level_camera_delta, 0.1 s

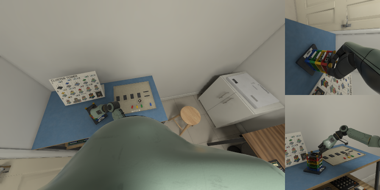R -393 785 330, -45 69 57, -78 0 -62, 12, tips 20 34 148, 20 77 150, 8 52 89, -14 48 80. Base. Camera 941, 0 85 53, 100 0 0

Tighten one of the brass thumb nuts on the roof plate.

R500501501500483500500t500500500i500500500m500500500r500500500 B500500500
